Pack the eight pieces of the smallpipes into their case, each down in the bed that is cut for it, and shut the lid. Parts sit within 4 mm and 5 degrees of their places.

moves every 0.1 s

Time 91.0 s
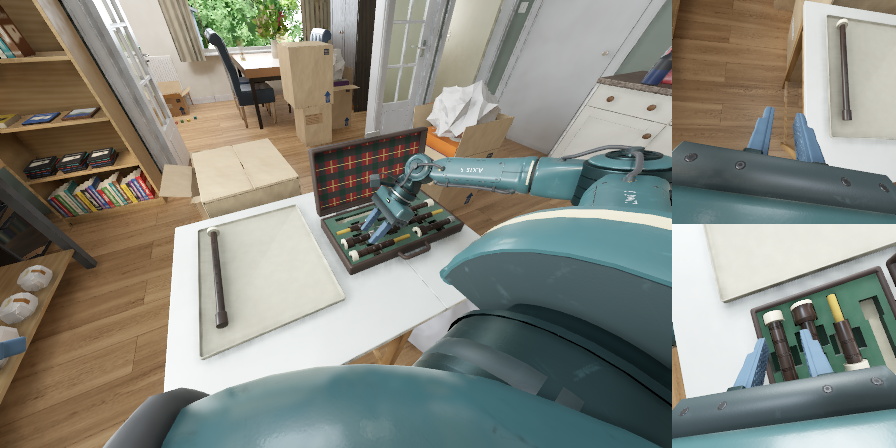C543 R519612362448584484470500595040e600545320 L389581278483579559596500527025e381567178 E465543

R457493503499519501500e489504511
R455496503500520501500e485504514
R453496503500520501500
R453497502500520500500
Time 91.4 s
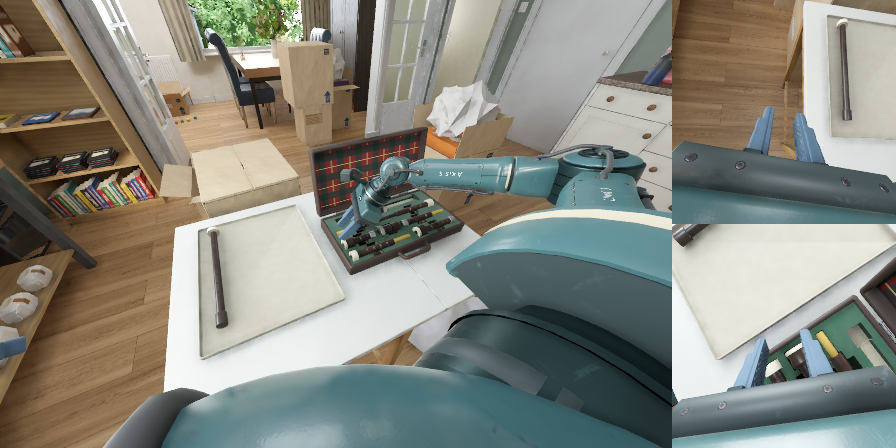C543 R502610363445583497495500600040e594547326 L389581278483579559596500527025e381567178 E465543

R452497502500520500500
R450497501500520501500
R449498500500520501500
R448498499500519501500
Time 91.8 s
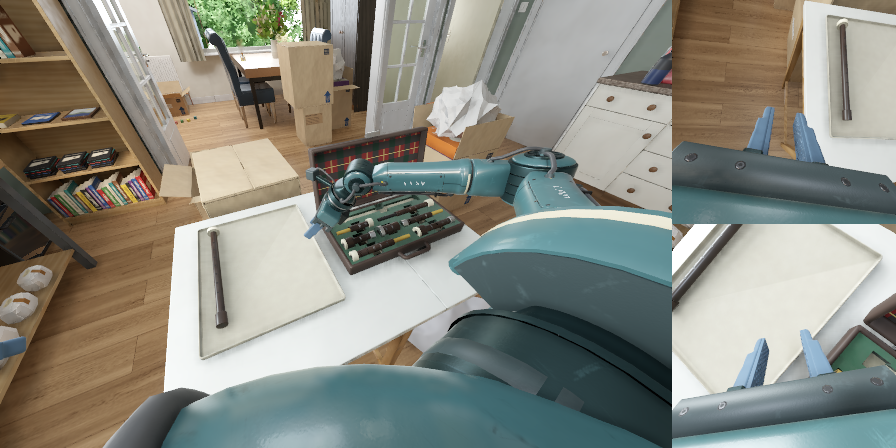C543 R478608363446583515527500596040e580552334 L389581278483579559596500527025e381567178 E465543

R448497498500520500500
R448497497500520500500
R448497495500520501500
R449497493500520501500e441509508
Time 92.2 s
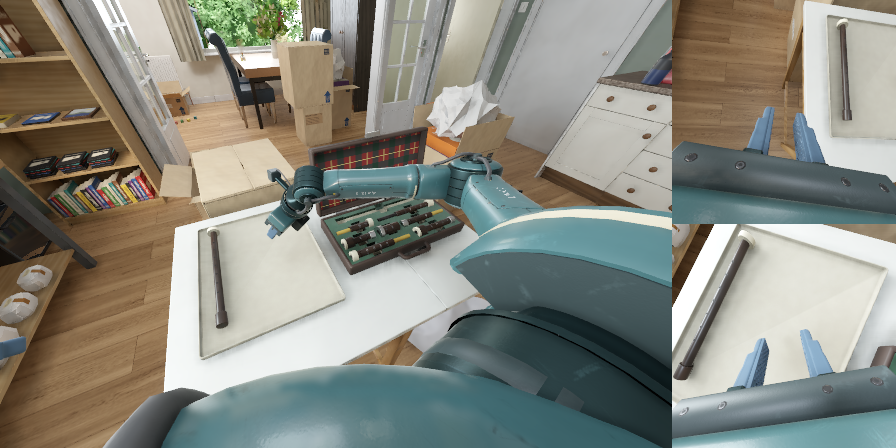C543 R456607362452583530553500585040e558558341 L389581278483579559596500527025e381567178 E465543

R450497491501520500500e438506504
R450497489501520500500
R451498485501520501500
R453497482501519501500
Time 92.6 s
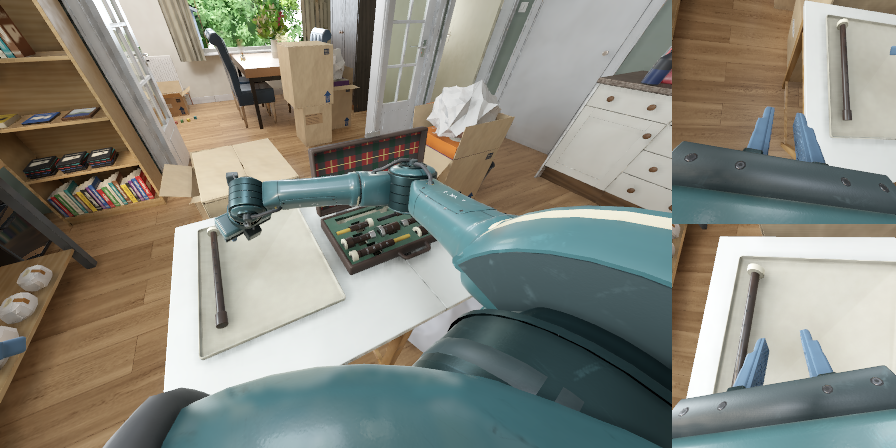C543 R435606357462582543576500566040e530561340 L389581278483579559596500527025e381567178 E465543

R457500481500519500500
R461503481500517500500
R470506483501513501500
R481508488501509501500
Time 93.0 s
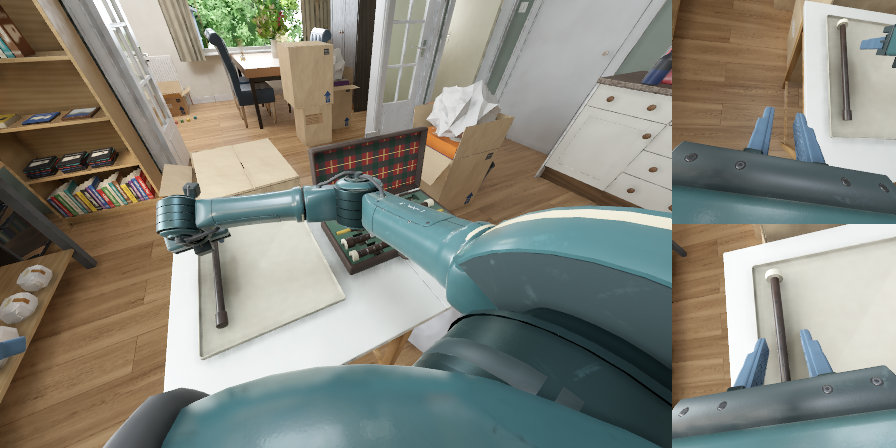C543 R419607349474582551589500545040e508562332 L389581278483579559596500527025e381567178 E465543

R492506494
R497502499500501500500
hold
R500500500
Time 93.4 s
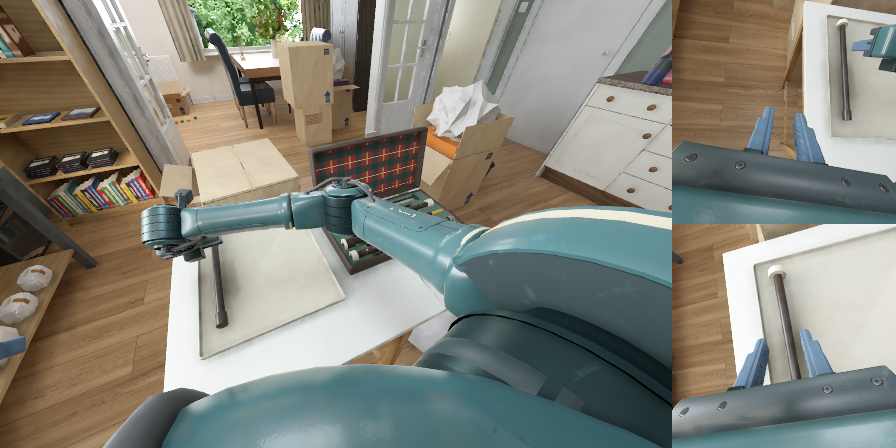C543 R416609347476582552591500542040e504563329 L389581278483579559596500527025e381567178 E465543

R501501500
R501508500
R500516500
R500526500500501499500
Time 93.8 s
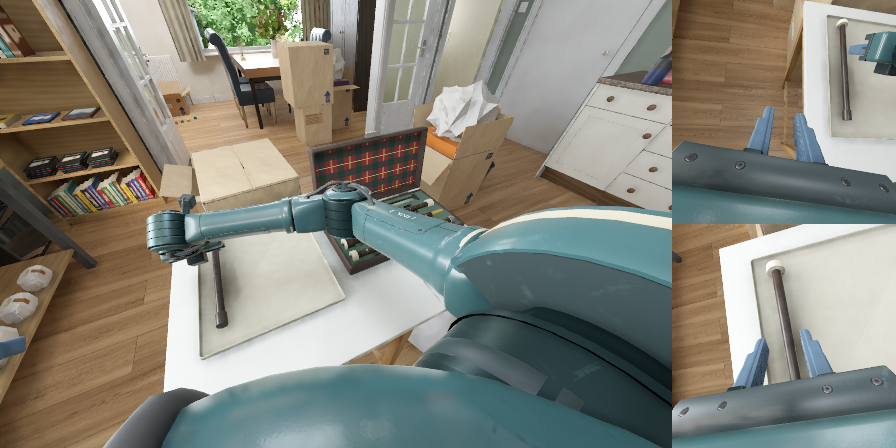C543 R416613347476582552591500542040e504564329 L389581278483579559596500527025e381567178 E465543

R500533500
R500534500
R500531500
R500523500
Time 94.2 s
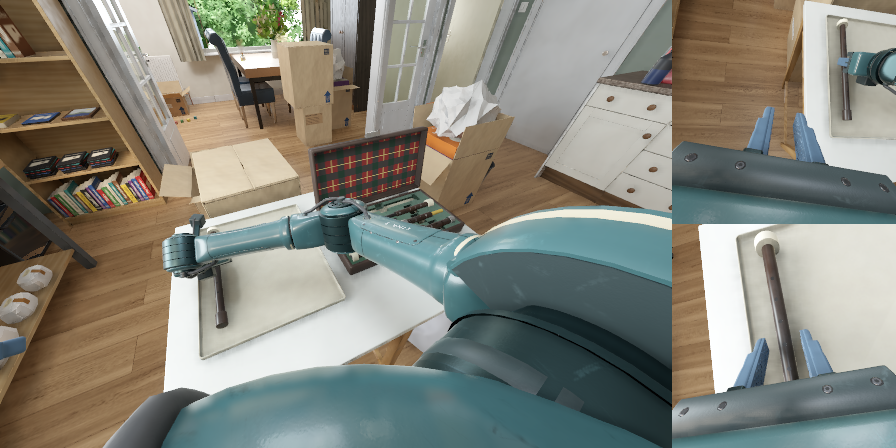C543 R416626347477582553591499541040e503570325 L389581278483579559596500527025e381567178 E465543

R500516499
R500508499
hold
hold
hold
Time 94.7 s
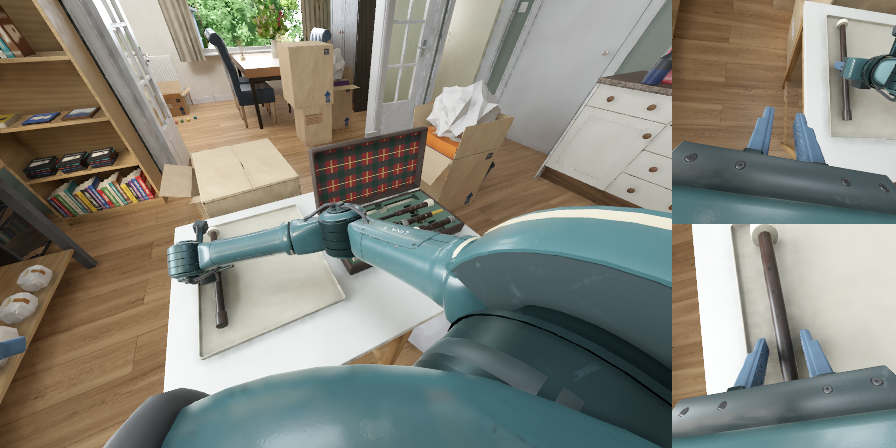C543 R416630347477582553591500541040e503572324 L389581278483579559596500527025e381567178 E465543

R500500501499500500471
hold
hold
hold
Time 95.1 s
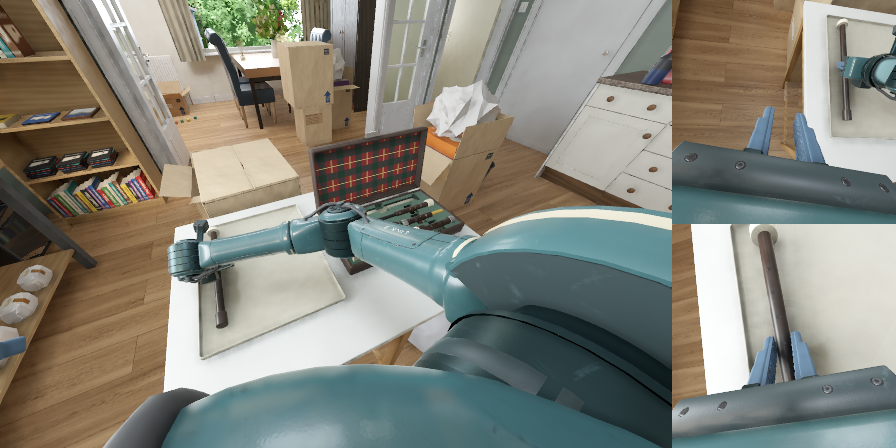C543 R416630347477582552591500541019e503572324 L389581278483579559596500527025e381567178 E465543

hold
hold
R500495500
R500486500501500500504
R502473500
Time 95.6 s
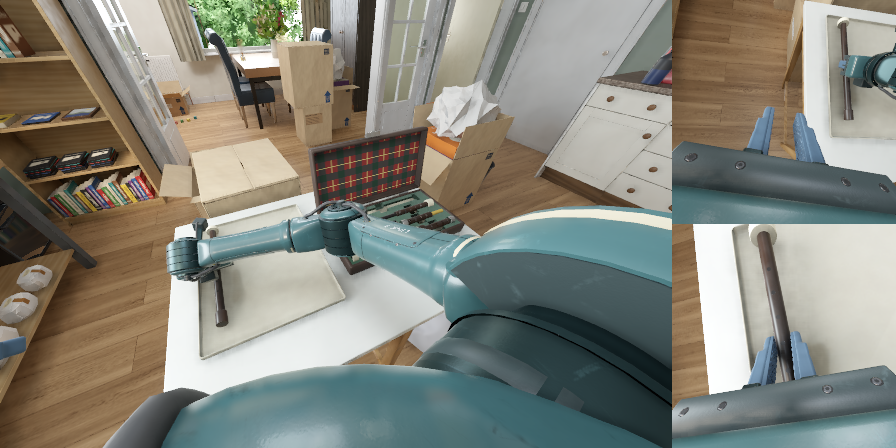C543 R416627347477582552591500541019e503571325 L389581278483579559596500527025e381567178 E465543

R504461499500501500500
R515458499500503500500
R532467496500504500500
R546480495499506500500e535494520
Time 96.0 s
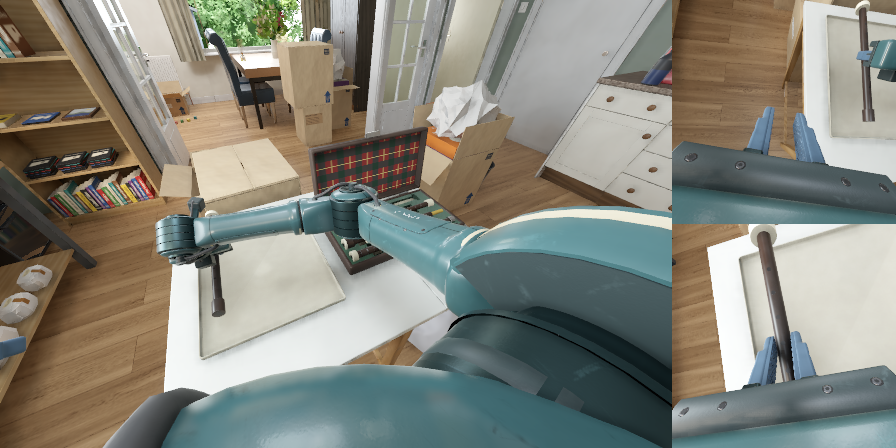C543 R423612346478582553592500538019e510566331 L389581278483579559596500527025e381567178 E465543

R554491496499508499500e539497518
R556498496500508499500
R557501497500509499500
R558501499499510499500
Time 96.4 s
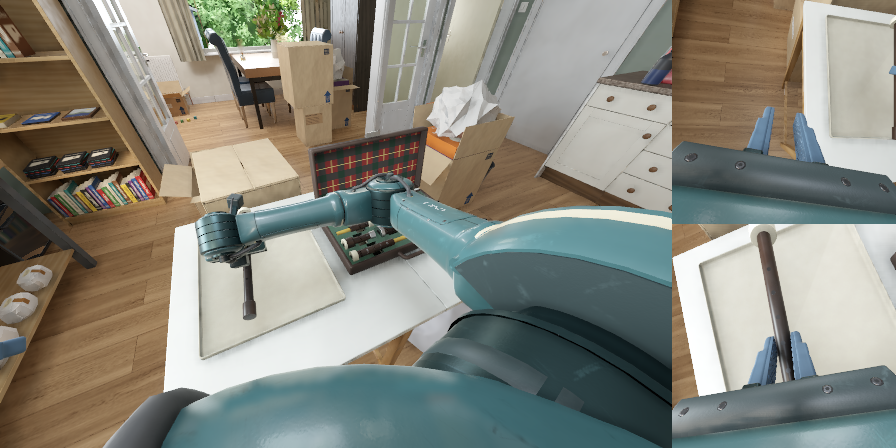C543 R446609345484582555596500527019e527566338 L389581278483579559596500527025e381567178 E465543

R558501501499511500500e542492509
R558501503500511500500e543488508
R558501506500512499500e543492504
R557502509499514499500
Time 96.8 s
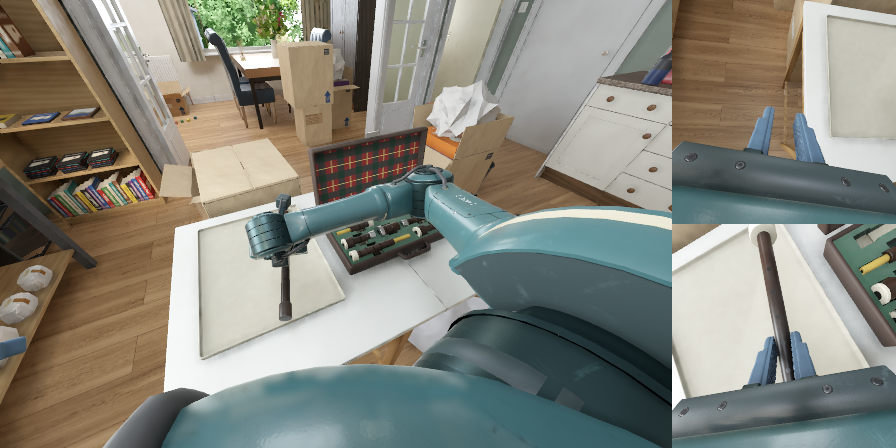C543 R470609346493582557599500512019e545563341 L389581278483579559596500527025e381567178 E465543

R556501514499516499500
R554500520500517500500
R550501525500518500500
R544500529500518500500
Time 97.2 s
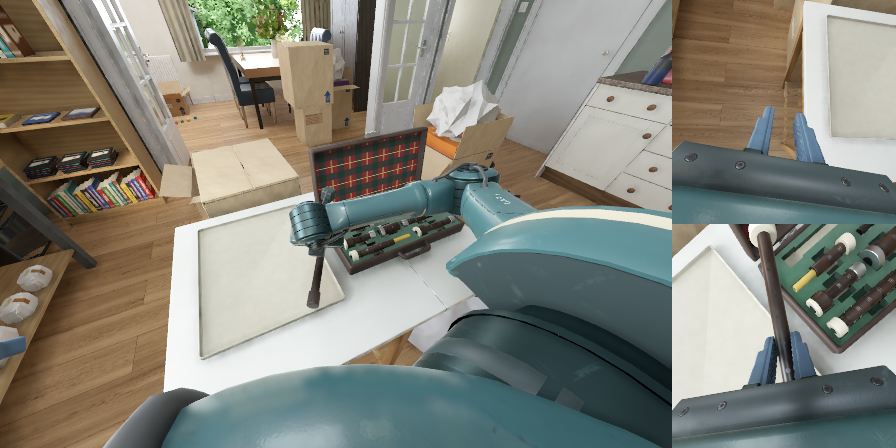C543 R493609354506582557599501488019e563561339 L389581278483579559596500527025e381567178 E465543

R538500533500519499500
R532500536500519499500e514490498
R527500538500519500500
R523499540500519500500
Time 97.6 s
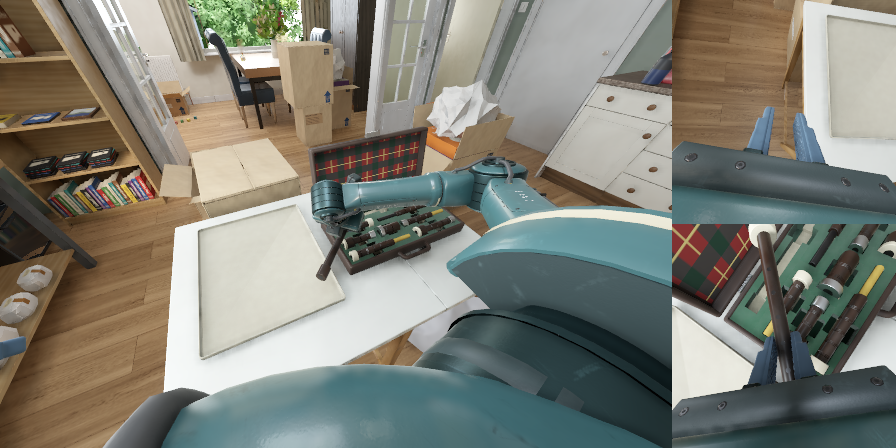C543 R507610369522582552592500461019e570557338 L389581278483579559596500527025e381567178 E465543

R521499541500519500500
R519499541501519500500
R519500540501519500500
R521500539501518500500
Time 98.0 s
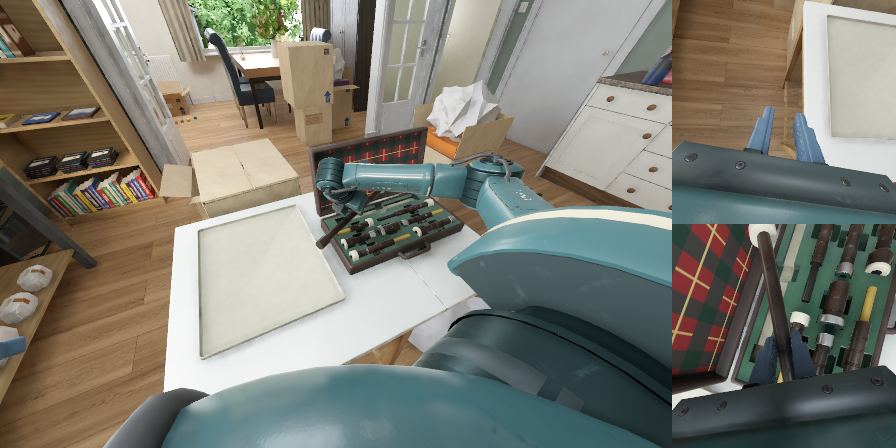C543 R516610387536582543577500436019e567557339 L389581278483579559596500527025e381567178 E465543

R524499537500518500500
R528499536500518500500
R532500534501518500500
R534507529501517499500
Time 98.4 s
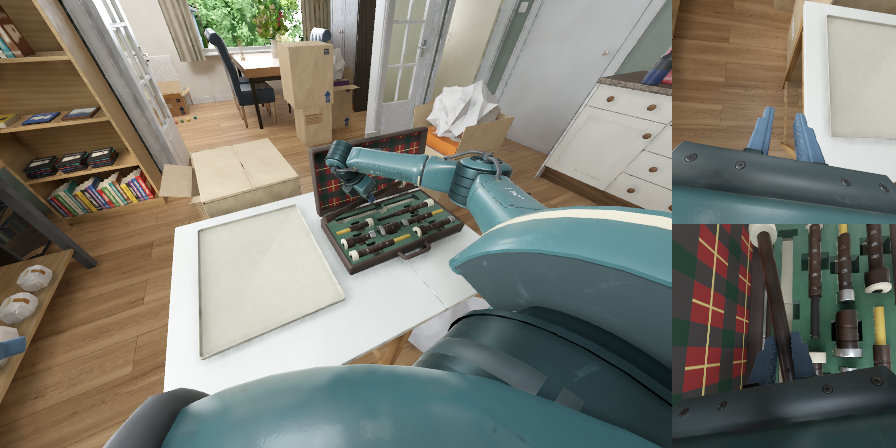C543 R528610402546583532557500418019e563557340 L389581278483579559596500527025e381567178 E465543

R533517522501515499500
R526522514501511500500
R515521507501505500500
R505515503
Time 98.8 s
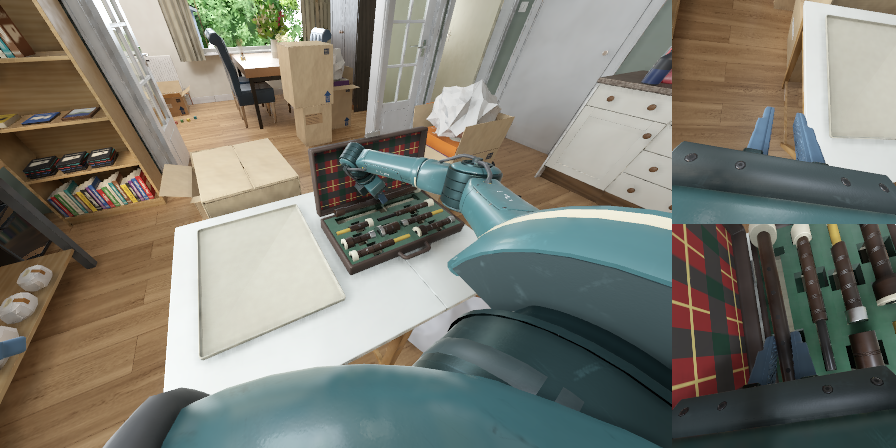C543 R539618408551583524542500409019e560559340 L389581278483579559596500527025e381567178 E465543

R501508501500500500500
hold
hold
hold
R500499499
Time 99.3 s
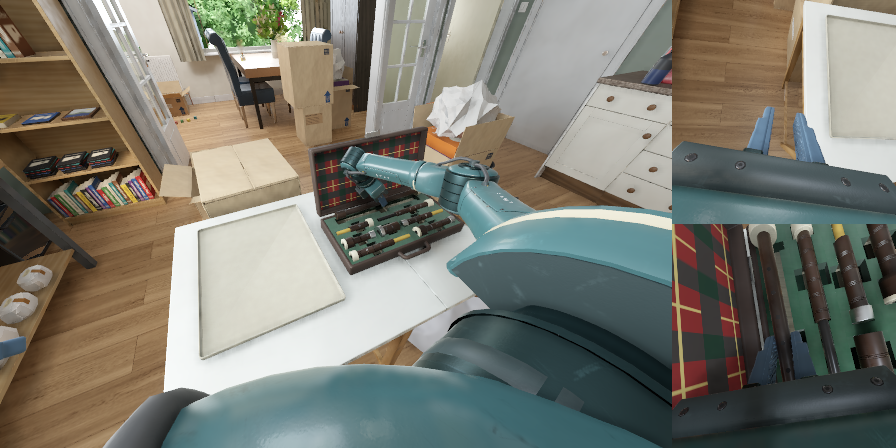C543 R539620409551583524542500409019e560560340 L389581278483579559596500527025e381567178 E465543

hold
R501501498
R502503497500501499500
R501504498
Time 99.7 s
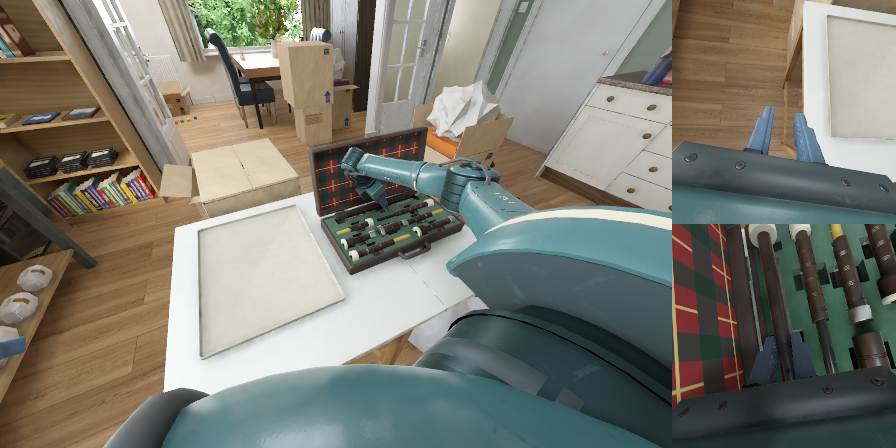C543 R540621408552582524542500409019e560560340 L389581278483579559596500527025e381567178 E465543

R500504499
R500505499
R500505499
R500505500
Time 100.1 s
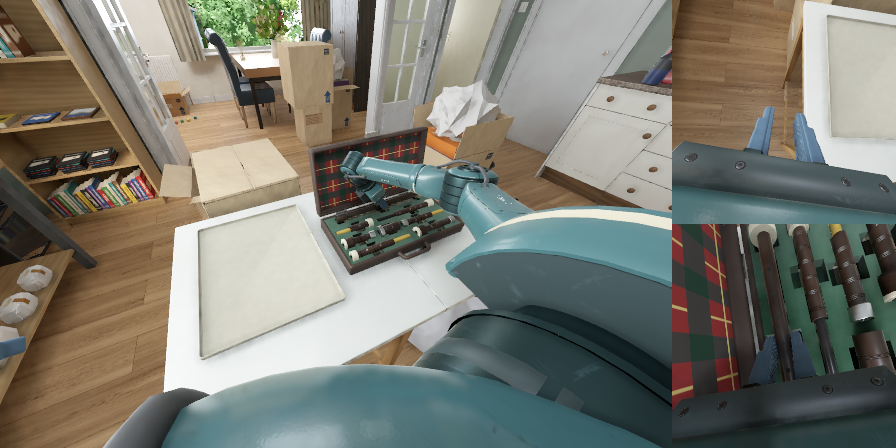C543 R540623407552582524541500409019e560561339 L389581278483579559596500527025e381567178 E465543

R500505500
R500505500
R500505500
R500505500
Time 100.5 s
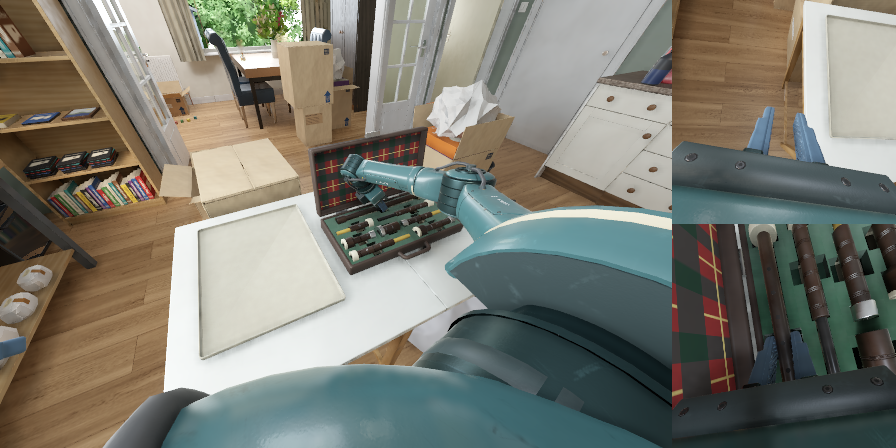C543 R540625408552582523541500409019e559562339 L389581278483579559596500527025e381567178 E465543

R500505500
hold
hold
hold
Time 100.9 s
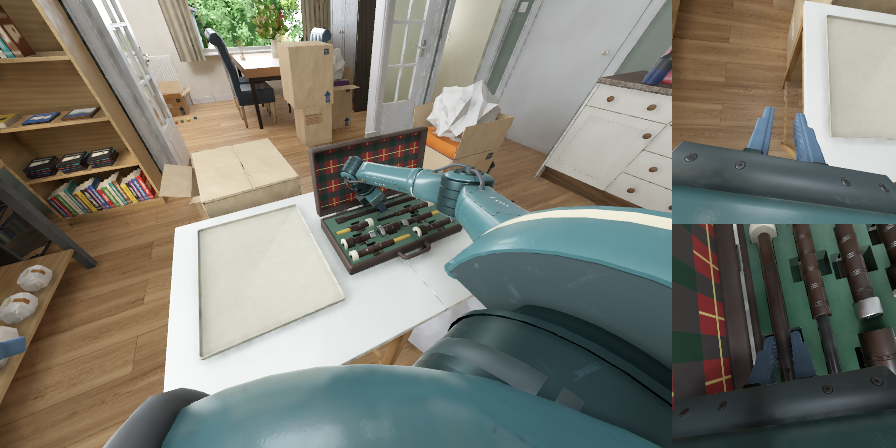C543 R540626408552582523541500409019e559563339 L389581278483579559596500527025e381567178 E465543

R500500500500500500514
R500500500500500500505
hold
hold
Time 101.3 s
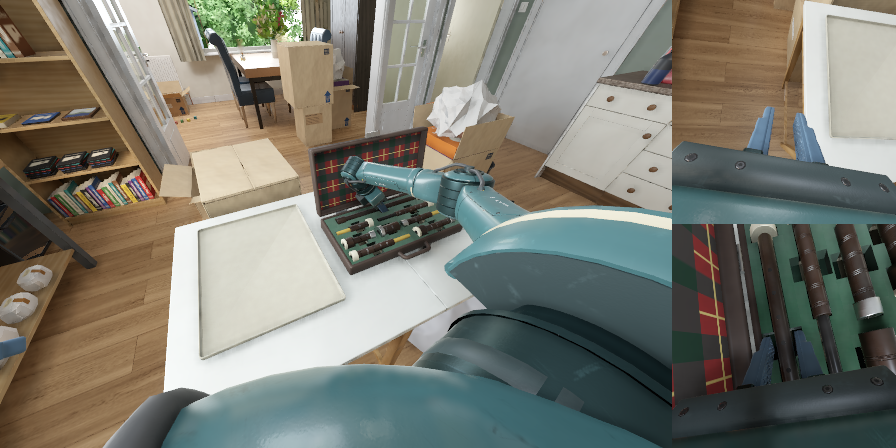C543 R540626408552582524542500409027e559563339 L389581278483579559596500527025e381567178 E465543

hold
hold
hold
hold
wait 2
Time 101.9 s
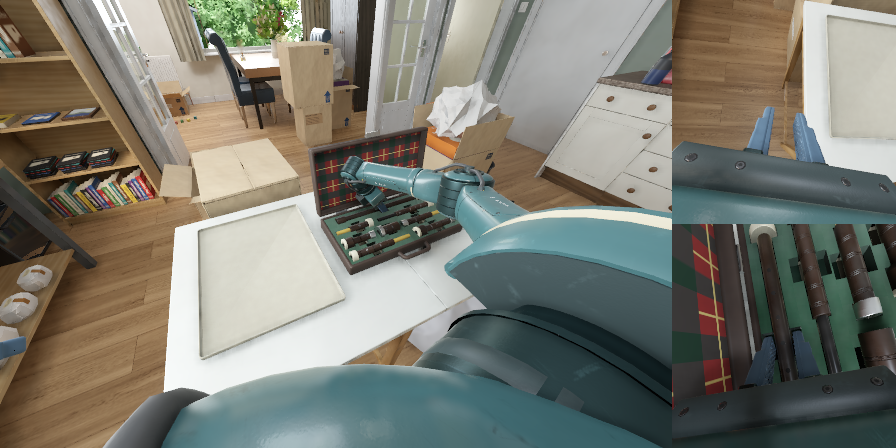C543 R540626408552582523541500409024e559563339 L389581278483579559596500527025e381567178 E465543

R500491500
R500480500500499500540
R500470501500494500540
R498466503500489501540
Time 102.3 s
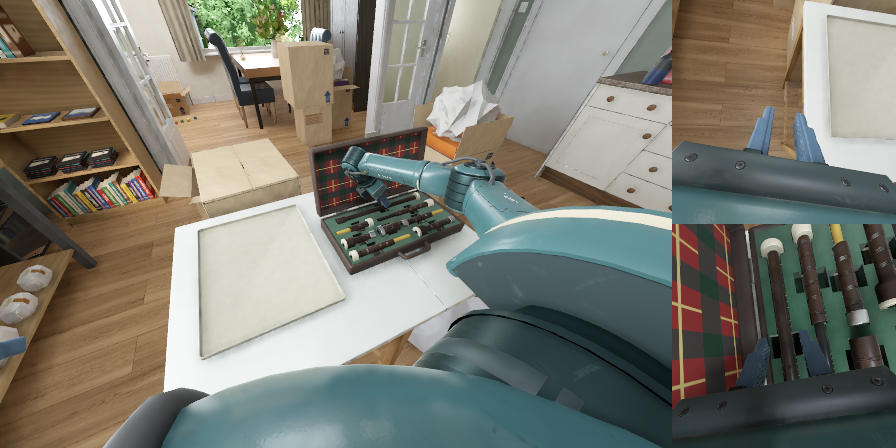C543 R540619408551582525545500411038e562560339 L389581278483579559596500527025e381567178 E465543

R498468504499484501534
R498472504499482501500
R498474504499481501500
R497473504499481501500
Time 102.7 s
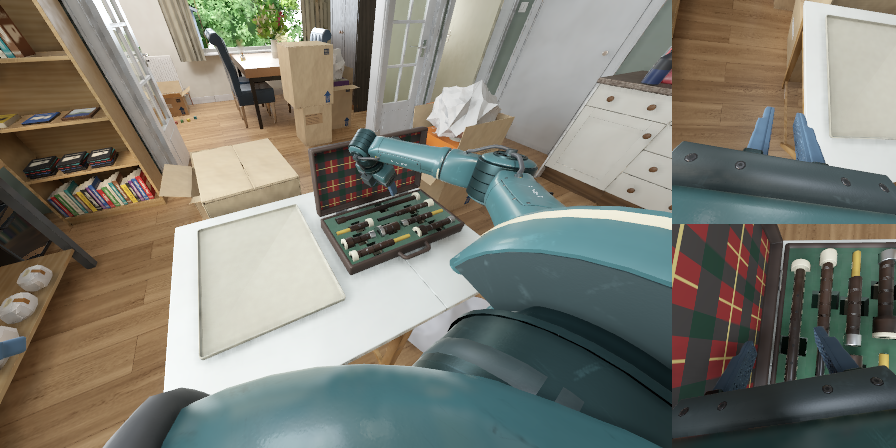C543 R539605410540583538569500427072e571554338 L389581278483579559596500527025e381567178 E465543

R497473504499481501500
R497472505499481501500
R497471505499481501500
R497472505499481501500
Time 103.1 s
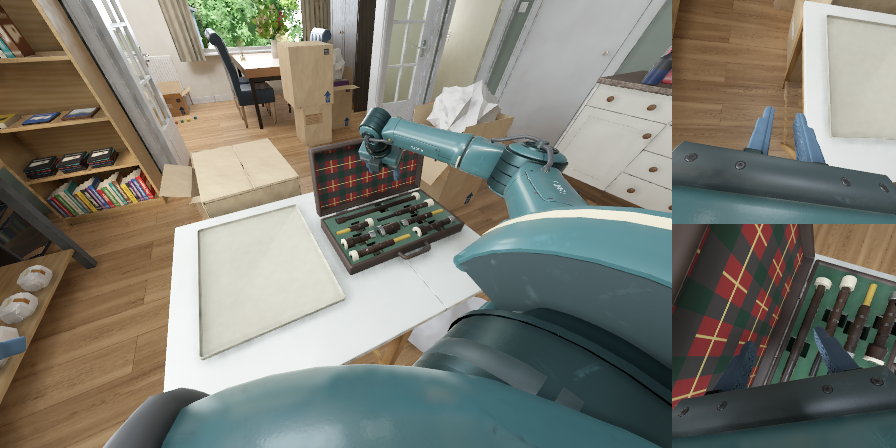C543 R537592412527585546586500450072e578549336 L389581278483579559596500527025e381567178 E465543

R497472505499481500500
R496472505499481500500
R496473505498481501500
R496474506498481501500e507488497
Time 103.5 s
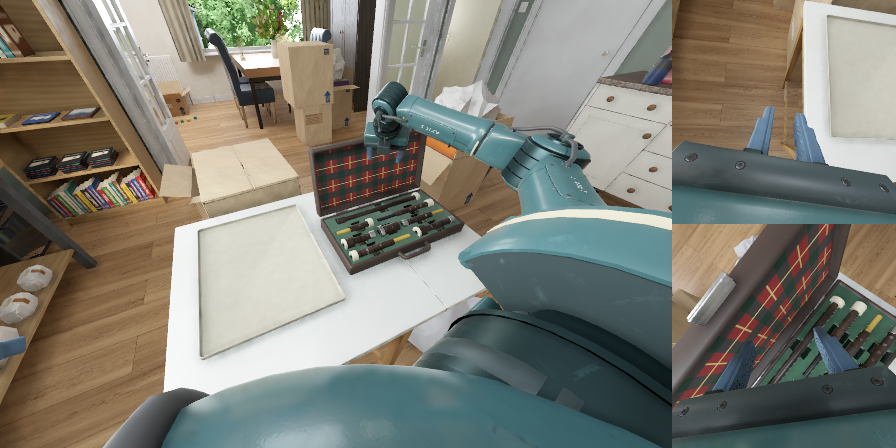C543 R536581414512586550597500476072e582545334 L389581278483579559596500527025e381567178 E465543

R496475506499482500500
R495476506499481500500
R495477506499481500500
R496479506499481500500
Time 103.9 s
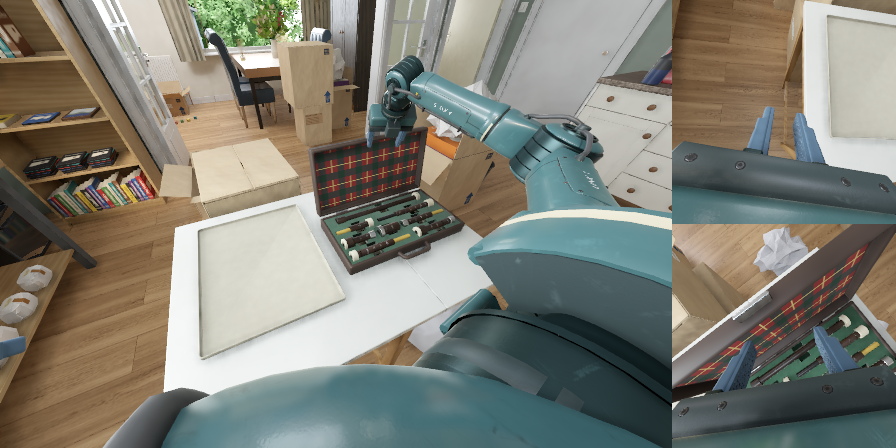C543 R534572416500587550600500500072e583541334 L389581278483579559596500527025e381567178 E465543

R495480506499481500500
R495483507498481500500
R494484508499482499500
R494486509499483499500
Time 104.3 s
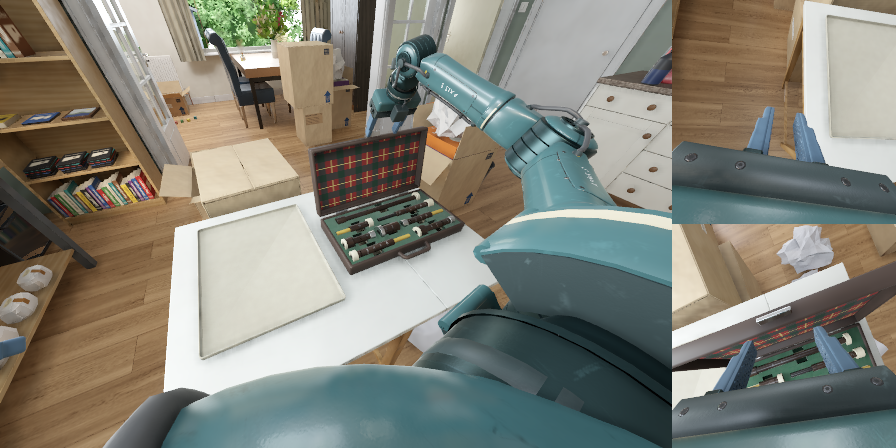C543 R532564419487588546596500528072e581539335 L389581278483579559596500527025e381567178 E465543

R495488510499487500500
R495492510499492500500
R497495506500496500500
hold
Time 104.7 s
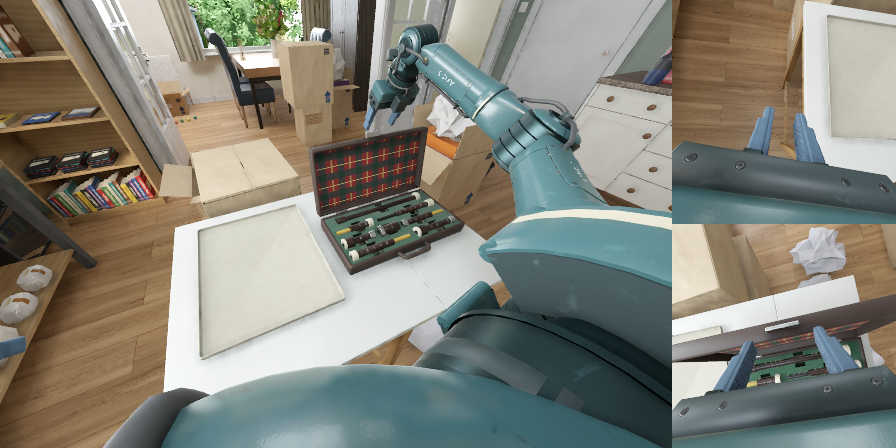C543 R530560422480588543591500541072e576538337 L389581278483579559596500527025e381567178 E465543

hold
hold
R498506503
R497511506500500499500
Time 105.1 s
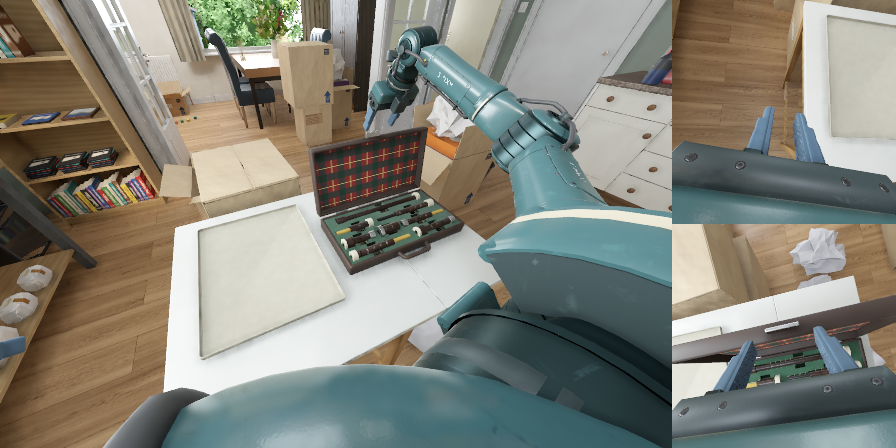C543 R530562423480588543591500541072e576538338 L389581278483579559596500527025e381567178 E465543

R495515508
R495516509
R496515508
R497512506
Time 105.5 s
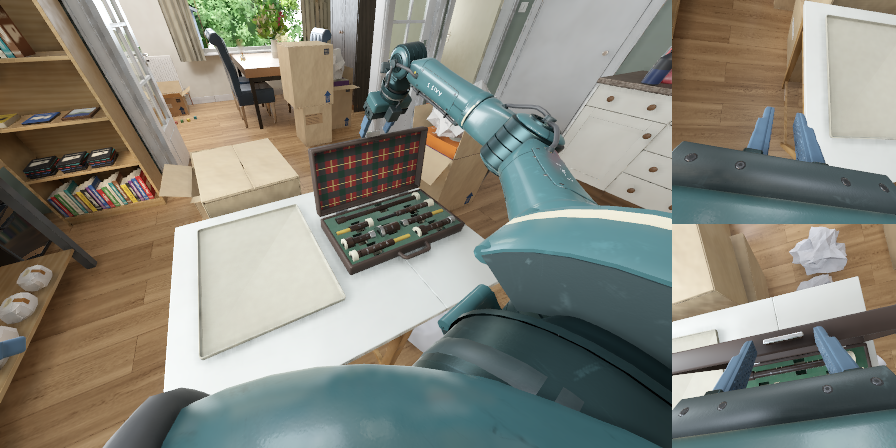C543 R528568426481588543591500541072e572540339 L389581278483579559596500527025e381567178 E465543

R498506503
hold
R500500501
R500500501500500500472
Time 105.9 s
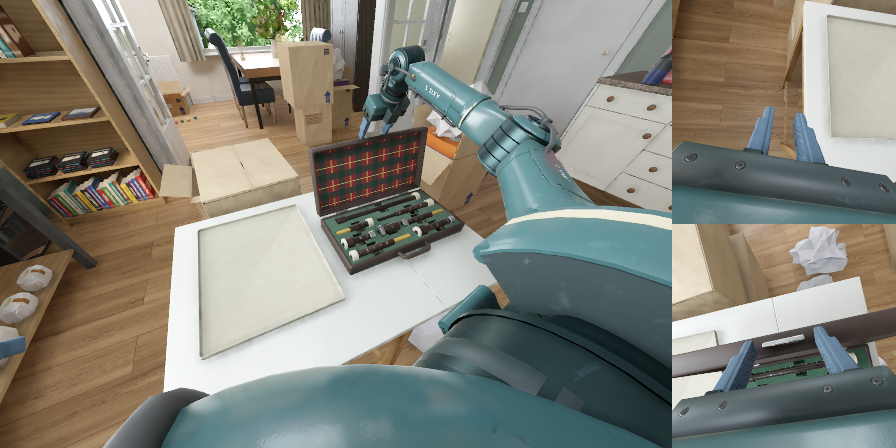C543 R528569427481588543591500541072e572540339 L389581278483579559596500527025e381567178 E465543

R500500500
hold
hold
hold
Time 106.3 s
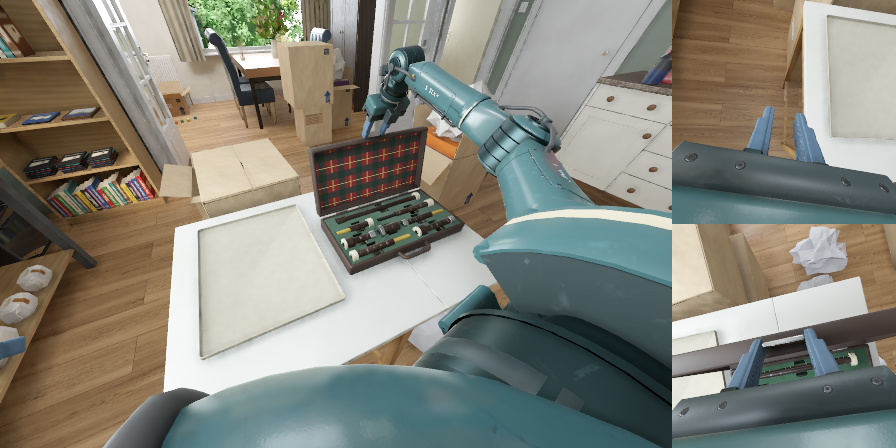C543 R527569427481588543591500541050e572540339 L389581278483579559596500527025e381567178 E465543

hold
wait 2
R503499494501500500500
R506497487
R510497477501500500500
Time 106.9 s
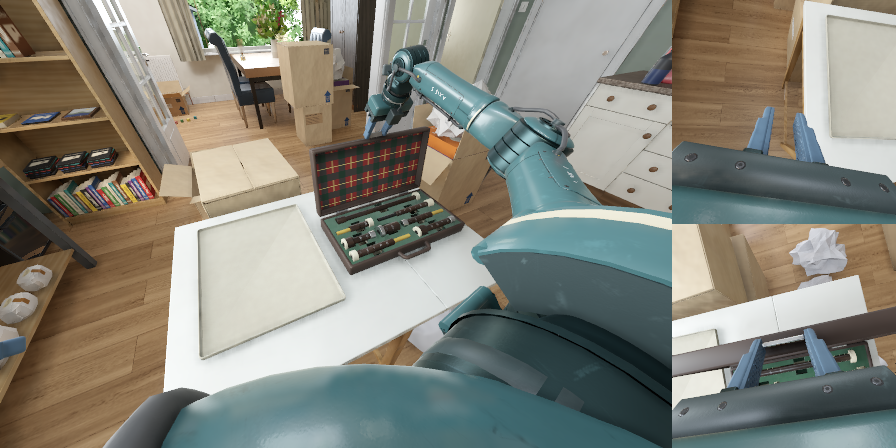C543 R529568424480588544591500541050e575541338 L389581278483579559596500527025e381567178 E465543

R513497470502500501500
R516500462503500501500
R518503457502499501500
R519508455502499501500
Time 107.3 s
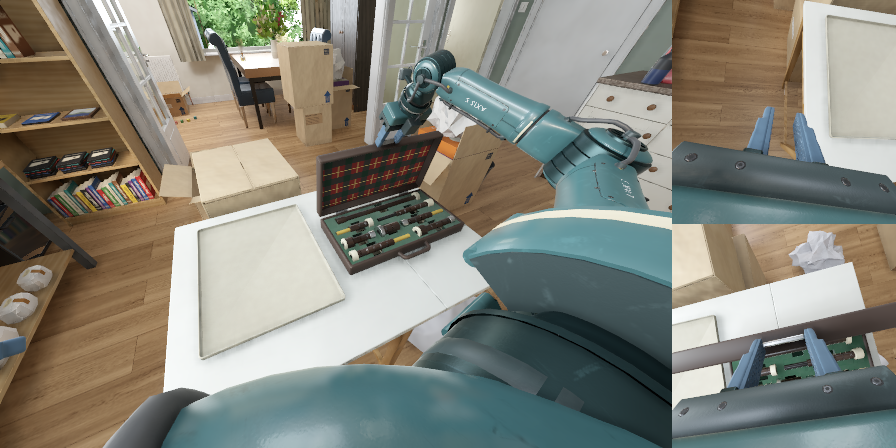C543 R537568408479585549591500541050e593541327 L389581278483579559596500527025e381567178 E465543

R518512456502499501500
R517517456502499501500
R516520457502499502500
R515524459502499502500
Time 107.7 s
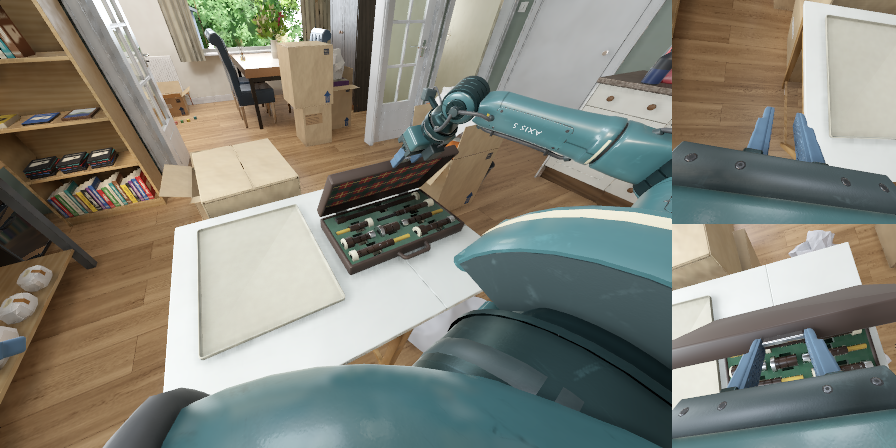C543 R545574390477581553591500540050e608536309 L389581278483579559596500527025e381567178 E465543

R514527462503499502500e521488460
R512531463503499501500
R511533466503499502500
R509536468503499503500
